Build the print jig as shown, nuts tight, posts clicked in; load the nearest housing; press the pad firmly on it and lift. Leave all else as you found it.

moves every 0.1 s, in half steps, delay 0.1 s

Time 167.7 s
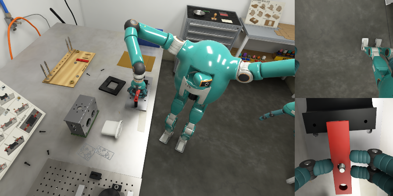C549 R500710434499600501599501483020t500478629i512515630m488515630e486625502 L665657353500600500414500550126t500575645i512426647m488426647e714609409

R502514499
R500514500
hold
R500502500
hold
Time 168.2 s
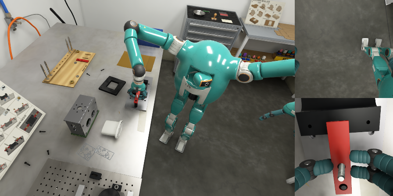C549 R500713434499600501599501483020t500478629i512514630m488515630e485626500 L665657353500600500414500550126t500575645i512426647m488426647e714609409

hold
Rt500504499i500496498m500497499
Rt500501500i500499500m500499500
Rt500499500i500501500m500501500
Rt500498500i500502500m500502500
Rt500497500i500503500m500504500
Rt500496500i500504500m500505500
Ri500507500m500507500
Rt500500499i500506500
Rt500501500
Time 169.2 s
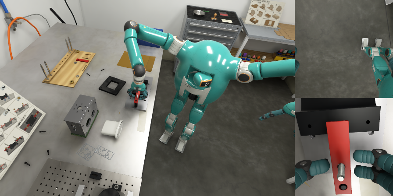C549 R500713434499600501599501483031t500473630i512521631m488522630e485626500 L665657353500600500414500550126t500575645i512426647m488426647e714609409

Rt500502500
R500498500i500501500
R500484500
R500468500
R501452502
R501446502
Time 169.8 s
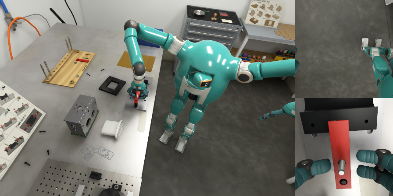C549 R500709434499600501599501483032t500475629i512524631m488524630e486625501 L665657353500600500414500550126t500575645i512426647m488426647e714609409

R500450500
R500460500
R500478500
hold
R499500498
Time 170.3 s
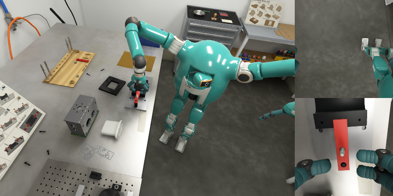C549 R500698434499600501599501483032t500475629i512524631m488524630e487623504 L665657353500600500414500550126t500575645i512426647m488426647e714609409

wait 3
B500499500
B498496498
B496491497
B494486495
B492481494
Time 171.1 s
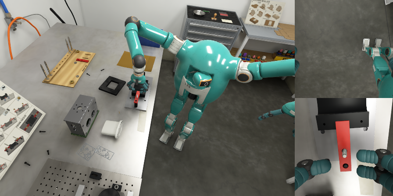C549 R499698436499600501599501483032t500475629i512524631m488524630e486623506 L664657354500600500414500551126t500575645i512426647m488426647e712609411

B490477492
B488474491
B487471489
B486468488
B485466488
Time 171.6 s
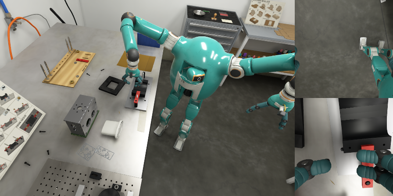C549 R489698451499600501598501480032t500475629i512524631m488524630e478623522 L651657364500600500416500553126t500575645i512426647m488426647e702609419

B484464488
B484463487
B484463487
B484464487
B484465487
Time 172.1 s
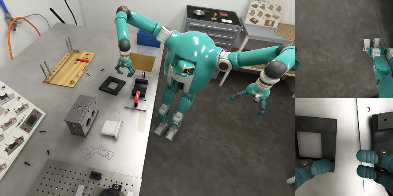C549 R475698475499600501597501475032t500475629i512524631m488524630e468623546 L633657380500600500418500558126t500575645i512426647m488426647e686609432

B485467488
B486468489
B487471490
B488475491
B490478492
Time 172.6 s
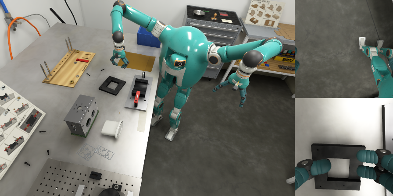C549 R463698497499600501596501471032t500475629i512524631m488524630e459623569 L617657396500600499421501561126t500575645i512426647m488426647e672609445

B492482494
B495487495
B497492497
B498496499
hold
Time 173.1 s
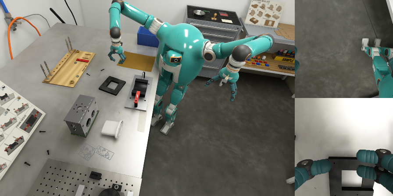C549 R458698509499600501595501469032t500475629i512524631m488524630e455623580 L609657404500600499422501563126t500575645i512426647m488426647e666609452

hold
hold
hold
hold
hold
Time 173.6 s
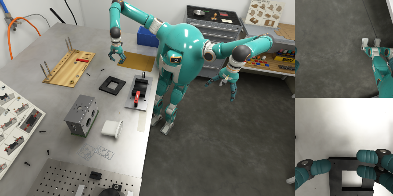C549 R458698509499600501595501469032t500475629i512524631m488524630e455623580 L609657404500600500422500563126t500575645i512426647m488426647e666609452

hold
R475504511501512502500t500493500i500507500m500507500
R448508521502524503500t500489505i500515509m500515509
R425512530502536503500t500486511i500515512m500515512
R411514538504544505500t500490510i500510509
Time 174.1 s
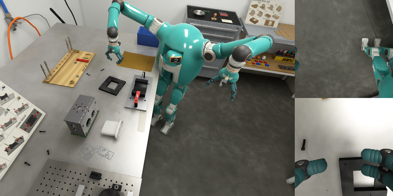C549 R450699512498600502590503457049t500467632i512534636m488534636e455623582 L609657404500600500422500563126t500575645i512426647m488426647e666609452

R404514541503546508500i500504504m500504504
R404514541503546508500
R404512538503546508500e498508504
R402514539502548509500e498504497
R404514538502546509500t500499500
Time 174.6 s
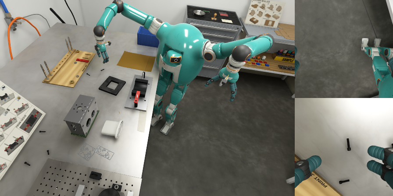C549 R424703523494600507563509423064t500459641i512541642m488541642e455627586 L609657404500600499422500563126t500575645i512426647m488426647e666609452

R405514540503546510500
R405514540501546512500
R402514539500546510500
R402514539500546510500
R404514538501546512500
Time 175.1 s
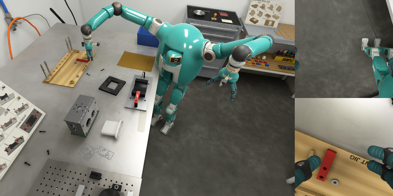C549 R397707535490599512522513403065t500458641i512541642m488541642e453631582 L609657404500600499422500563126t500575645i512426647m488426647e666609452

R404514538499546513500
R410516536499542513500
R435528526500530510500
R465538513499516506500
R485528503500506503500
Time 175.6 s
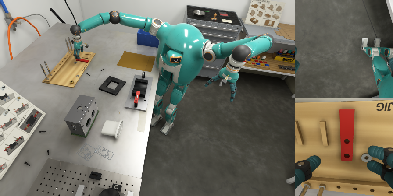C549 R376712544486598516486514402065t500458641i512541642m488541642e449641569 L609657404500600499422500563126t500575645i512426647m488426647e666609452

hold
hold
hold
hold
hold
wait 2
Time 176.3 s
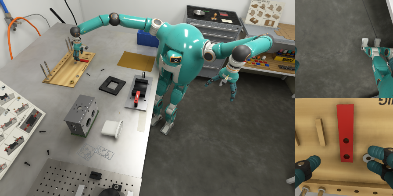C549 R375715545486598516484514402065t500458641i512541642m488541642e449644567 L609657404500600500422500563126t500575645i512426647m488426647e666609452

R503504515
R506510532
R506512542
R505512541
R504516529
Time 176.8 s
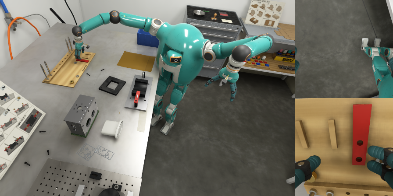C549 R376716552486598516484514402065t500458641i512541643m488541642e449642573 L609657404500600499422500563126t500575645i512426647m488426647e666609452

R505520516
R502520506
R502514499
R509506488
R515506484e502488496
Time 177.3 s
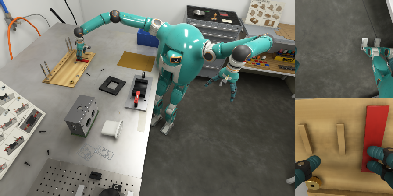C549 R377721554486598516484513402065t500458641i512540642m488541642e449643577 L609657404500600500422500563126t500575645i512426647m488426647e666609452

R517502483i500502500
R515502484i500503501
R509496488
R505488489i500504501
R499478481
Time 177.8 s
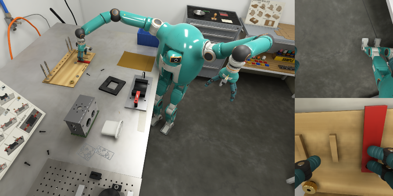C549 R380720550486598516484513402065t500458641i512541643m488541642e450640577 L609657404500600500422500563126t500575645i512426647m488426647e666608452

R494474468
R490478460i500499500
R491486457
R494494475
hold
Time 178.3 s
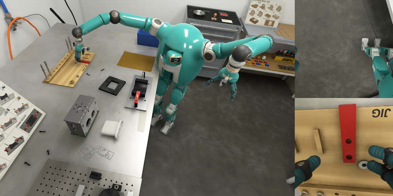C549 R378715541486598516484514402066t500458641i512542643m488541642e449641569 L609657404500600500422500563126t500575645i512426647m488426647e666609452

R500500500
hold
Rt500502497i500496494m500496494
R503500500498500497500t500508492i500488487m500488488
R507500500492500493500t500511489i500488489m500488490
